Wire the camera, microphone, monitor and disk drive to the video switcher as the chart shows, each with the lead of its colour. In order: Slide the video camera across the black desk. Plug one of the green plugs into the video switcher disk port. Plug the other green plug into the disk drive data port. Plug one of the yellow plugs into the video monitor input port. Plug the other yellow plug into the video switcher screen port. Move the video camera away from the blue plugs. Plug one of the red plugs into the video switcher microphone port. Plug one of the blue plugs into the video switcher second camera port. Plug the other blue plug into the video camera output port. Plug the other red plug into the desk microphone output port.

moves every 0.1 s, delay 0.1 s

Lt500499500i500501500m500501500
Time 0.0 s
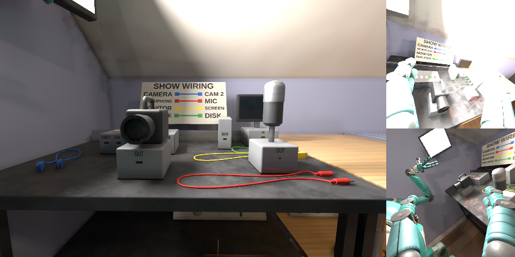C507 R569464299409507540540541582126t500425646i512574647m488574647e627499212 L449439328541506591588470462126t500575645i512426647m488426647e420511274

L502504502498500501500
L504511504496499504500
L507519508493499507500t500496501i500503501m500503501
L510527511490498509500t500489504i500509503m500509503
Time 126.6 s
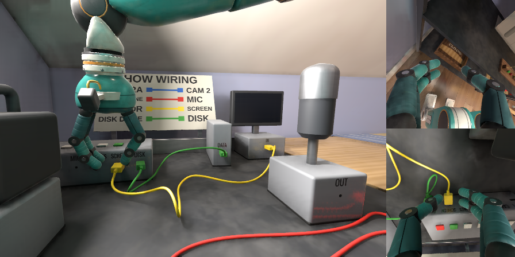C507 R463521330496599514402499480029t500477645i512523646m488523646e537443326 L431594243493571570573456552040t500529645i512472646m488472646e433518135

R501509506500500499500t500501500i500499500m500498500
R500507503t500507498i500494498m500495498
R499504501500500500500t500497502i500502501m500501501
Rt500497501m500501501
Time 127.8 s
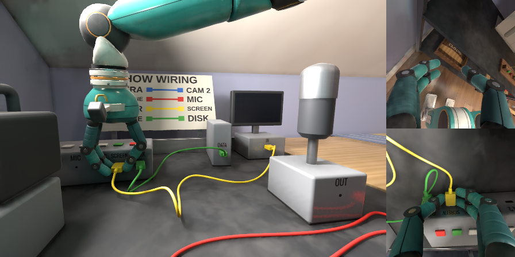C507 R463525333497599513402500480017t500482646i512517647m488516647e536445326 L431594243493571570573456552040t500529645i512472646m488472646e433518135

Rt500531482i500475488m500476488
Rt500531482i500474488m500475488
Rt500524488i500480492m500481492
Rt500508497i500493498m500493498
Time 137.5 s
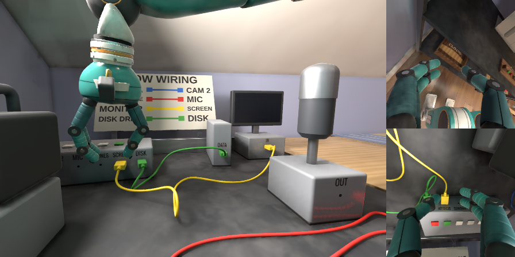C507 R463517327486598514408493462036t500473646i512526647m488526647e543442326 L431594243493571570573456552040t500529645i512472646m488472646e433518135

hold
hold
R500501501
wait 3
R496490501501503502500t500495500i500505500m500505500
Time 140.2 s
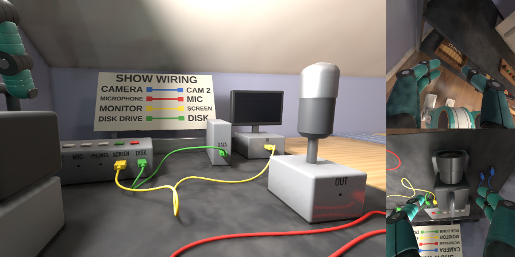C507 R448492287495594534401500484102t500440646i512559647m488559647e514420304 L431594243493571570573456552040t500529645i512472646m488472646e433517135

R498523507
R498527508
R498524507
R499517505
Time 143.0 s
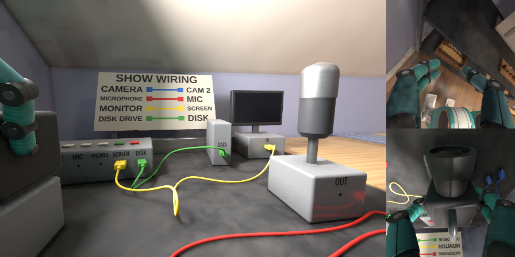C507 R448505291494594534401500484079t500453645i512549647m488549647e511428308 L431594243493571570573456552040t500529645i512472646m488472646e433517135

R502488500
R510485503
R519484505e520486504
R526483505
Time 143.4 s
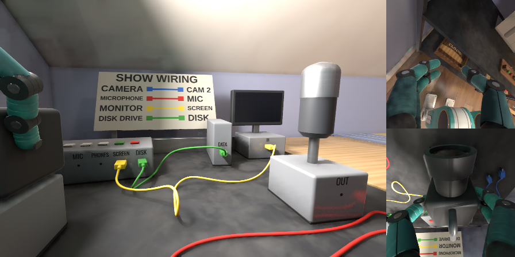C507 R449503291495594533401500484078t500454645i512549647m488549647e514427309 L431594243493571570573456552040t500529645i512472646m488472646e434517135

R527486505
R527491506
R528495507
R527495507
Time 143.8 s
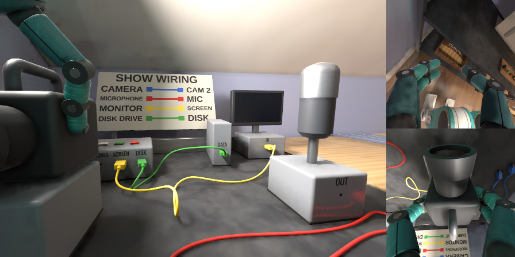C507 R461500294494594534401500484078t500453645i512549647m488549647e524423312 L431594243493571570573456552040t500529645i512472646m488472646e433517135

R526495505
R520499503e516499504
R513502502e510500503
R506504501e502502501
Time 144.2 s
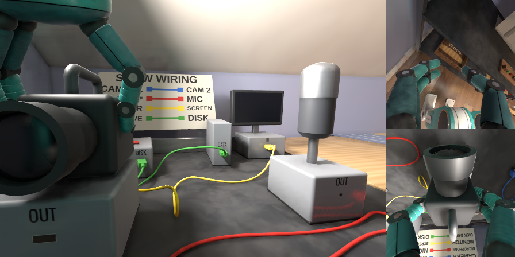C507 R471501297494594534401500484078t500453645i512549647m488549647e534423316 L431594243493571570573456552040t500529645i512472646m488472646e433517135

R502504499e498501499
R500503498e497501499
R500500498e498500499
R500499499e498500499
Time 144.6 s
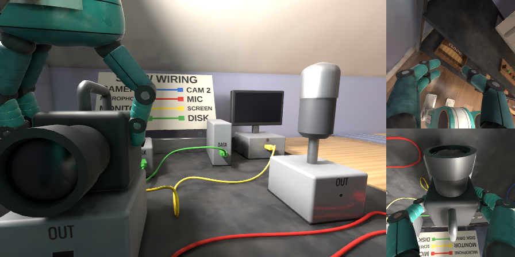C507 R473505298495594534401500484078t500453645i512549647m488549647e534425317 L431594243493571570573456552040t500529645i512472646m488472646e433518135

Re498499499
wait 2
R500499500
R500501500
hold
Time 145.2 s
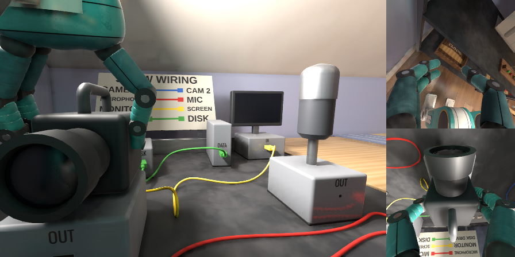C507 R473505297494594534401500484078t500453645i512549647m488549647e534425317 L431594243493571570573456552040t500529645i512472646m488472646e433518135

hold
hold
R500495499500500500500
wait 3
R500495499
hold
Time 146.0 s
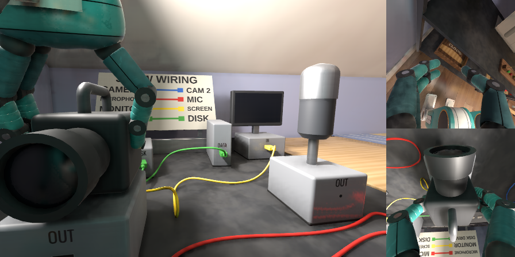C507 R473505297495594534401500484078t500453645i512549647m488549647e534425317 L431594243493571570573456552040t500529645i512472646m488472646e433518135

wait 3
R500500499t500519498i500485499m500485499
Rt500501500i500500501m500500501
Rt500499500i500502500m500502500
Rt500498500i500503500m500503500
Rt500497500i500503500m500503500
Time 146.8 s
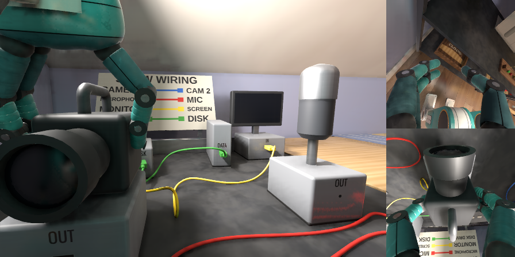C507 R473505297494594534401500484082t500451645i512551647m488550647e534425317 L431594243493571570573456552040t500529645i512472646m488472646e433518135

Rt500491500i500507500m500507500
Rt500487500i500509500m500509500
Rt500491500i500506500m500507500
hold
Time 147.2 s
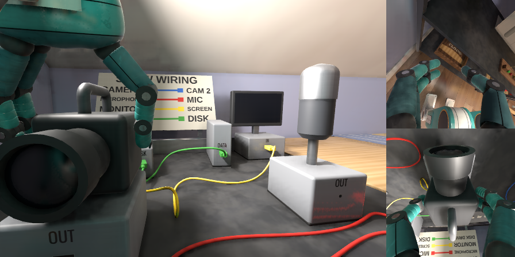C507 R473505297494594534401500484097t500443646i512557647m488557647e534425317 L431594243493571570573456552040t500529645i512472646m488472646e433518135

hold
hold
hold
R500495498
R501487495
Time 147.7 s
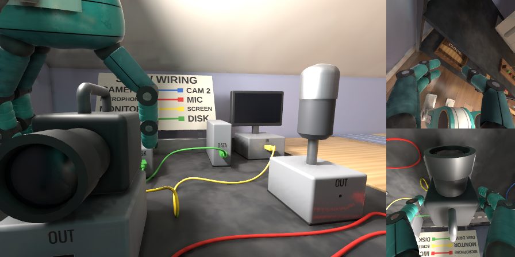C507 R473505297494594534401500484104t500439645i512559647m488560647e534425317 L431594243493571570573456552040t500529645i512472646m488472646e433518135

R501477492
R502468489
R504462489t500501500i500499500m500499500
R509461489e513487494
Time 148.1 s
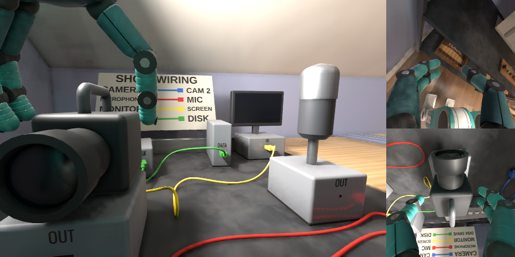C507 R473496294494594534401500484104t500439645i512559647m488560647e535420315 L431594243493571570573456552040t500529645i512472646m488472646e433518135

R517468493t500505500i500496500m500497500e518494500
R527479499m500497500
R528487503t500504500i500496500m500497500
R521493503i500496500m500496500
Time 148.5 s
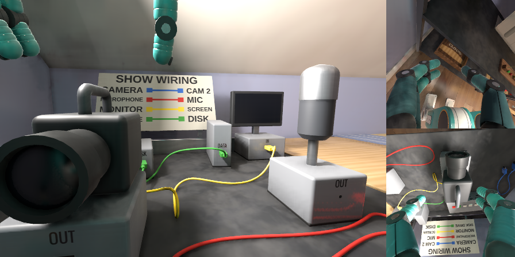C507 R481483291494594534401500484097t500443645i512557647m488558647e544417314 L431595243493571570573456552040t500529645i512472646m488472646e433518135

R511497501t500502500
R504499501t500501501m500499500
Rt500513501i500490501m500490501
R500500500t500503500i500497500m500497500
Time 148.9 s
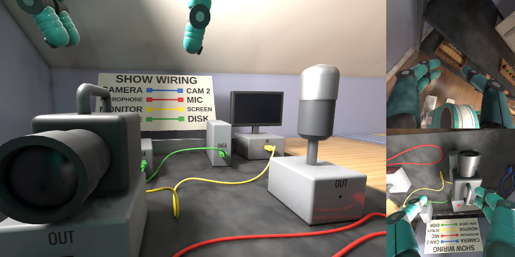C507 R486481292494594534401500484092t500445646i512553647m488555647e550417314 L431595243493571570573456552040t500529645i512472646m488472646e433518135

Rt500514500i500489500m500489500
Rt500494499i500505499m500503499 B496501499
Rm500504499 B484505495
B471509490
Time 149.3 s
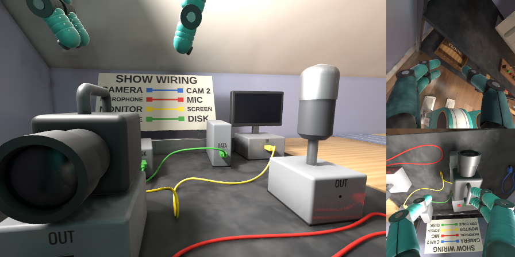C507 R486481292494594534401500484075t500454646i512546647m488547647e550416314 L431595243493571570573456552040t500529645i512472646m488472646e433518135

R500498495500500500500 B464511488
Rt500499500 B468510490
R500501502 B482505495
hold
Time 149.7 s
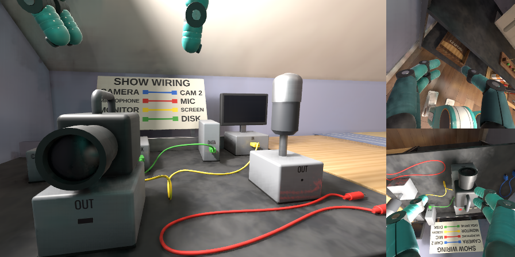C507 R486481292494594534401500484089t500446645i512553646m488552646e550417315 L431595243493571570573456552040t500529645i512472646m488472646e433518136

R500502505
hold
hold
hold
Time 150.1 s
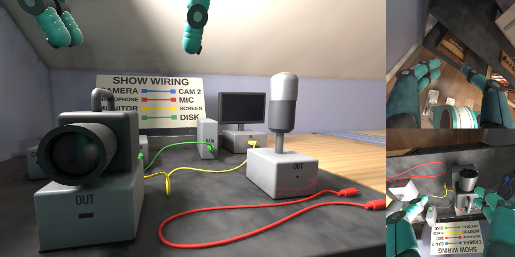C507 R486481292495594534401500484090t500446646i512553646m488552646e550417314 L431594243493571570573456552040t500529645i512472646m488472646e433518135

hold
hold
hold
R510495507498504502500t500503500i500498500m500498500
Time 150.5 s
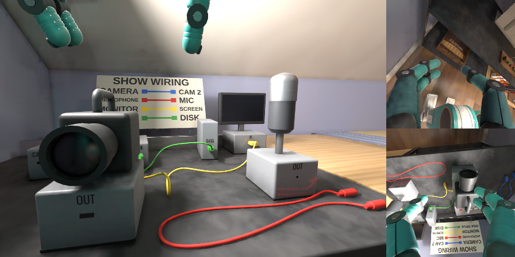C507 R486481292494594534401500484090t500446646i512553646m488552646e550417314 L431594243493571570573456552040t500529645i512472646m488472646e433518135

R522490515496509504500t500506500i500496500m500496500
R536485524494514506500t500517499i500487500m500487500
R546481530493517508500t500506500i500493500m500493500
R552481532493518509500t500507500i500495500m500495500e579518486
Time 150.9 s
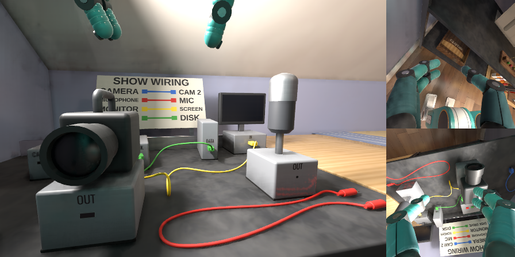C507 R495477298493595530400494496079t500453645i512548646m488548646e565419315 L431595243493571570573456552040t500529645i512472646m488472646e433518135

R554483531494518509500t500503500i500492500m500492500e576521478
R556487528495517508500t500505500i500489500m500490500e570524471
R558491526496517508500t500508500i500488500m500488500e565527465
R559496522497517507500t500512500i500489500m500489500
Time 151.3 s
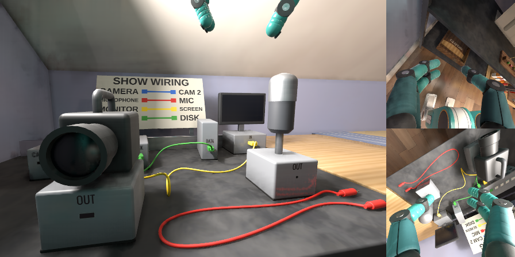C507 R517470311487596523405482523061t500460645i512538646m488538646e597428307 L431594243493571570573456552040t500529645i512472646m488472646e433518135

R560502519497517505500t500507499i500496499m500495499
R560511516496517503500t500502500i500498500m500498500
R558518513496518502500t500505500i500495500m500495500
R553528511495520500500t500506501i500496501m500496501
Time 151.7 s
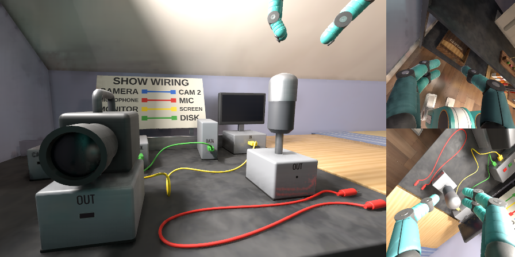C507 R543471319484596521415476548044t500469645i512530646m488530646e620441289 L431595243493571570573456552040t500529645i512472646m488472646e433518135

R546537510493521498500t500504500i500496500m500496500
R536547510491521495500t500505500i500495500m500495500e509510483
R527554510491522493500t500504500i500495500m500495500e503506496
R518558509492522492500t500509497i500494498m500494498
